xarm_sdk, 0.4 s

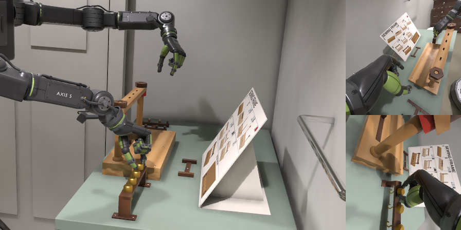R 619 -150 78, 34 -18 -92, 47 88 0, 8, tips 15 30 123, 16 63 125, 7 44 65, -10 41 58, -21 40 53. L 602 361 269, -21 -26 -94, -78 63 0, 37, tips 15 -11 124, 15 -82 125, 6 -44 74, -10 -40 66, -21 -39 59. Base. Camera 867 -1336 547, -13 96 -25, 99 15 7
right.set_servo_cartesian([619.5, -149.6, 78.0, 179.8, 22.6, 152.0])
right.set_gripper_position(71)
right.move_thumb(15.3, 30.5, 123.3)
right.move_index(15.8, 63.3, 124.7)
right.move_middle(6.5, 43.6, 65.2)
right.move_ring(-9.6, 40.6, 58.4)
right.move_little(-21.2, 39.8, 53.0)
left.set_servo_cartesian([601.7, 361.5, 268.9, 179.9, -19.8, -128.7])
left.set_gripper_position(324)
left.move_thumb(15.3, -11.3, 124.2)
left.move_index(15.3, -82.1, 125.4)
left.move_middle(6.4, -43.8, 74.2)
left.move_ring(-9.9, -39.9, 65.8)
left.move_little(-21.1, -39.5, 59.2)
base.move(0.0, 0.0, 0.0)

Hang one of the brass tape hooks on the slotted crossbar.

right.set_servo_cartesian([620.2, -146.4, 143.6, 179.7, 22.7, 152.0])
right.set_gripper_position(0)
right.move_thumb(15.3, 35.1, 122.4)
right.move_index(15.8, 58.5, 123.6)
right.move_middle(6.5, 44.6, 63.2)
right.move_ring(-10.6, 42.1, 56.5)
right.move_little(-21.1, 40.7, 51.8)
left.set_servo_cartesian([601.3, 360.9, 269.3, 179.9, -19.8, -128.7])
left.move_thumb(15.4, -11.5, 124.2)
left.move_index(15.3, -81.9, 125.4)
left.move_middle(5.7, -43.9, 73.9)
left.move_ring(-10.0, -39.8, 65.8)
left.move_little(-20.9, -39.5, 59.3)
base.move(-0.1, 0.0, 0.0)
